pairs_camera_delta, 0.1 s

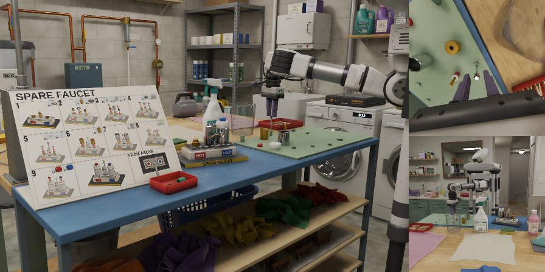R 300 -99 1619, -1 98 20, -42 -19 89, 30. Base. Camera 1208, 1 -98 -21

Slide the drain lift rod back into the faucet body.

position x=+0 y=+9 z=+2 | base forward=+0 left=+0 turn_left=+0.0
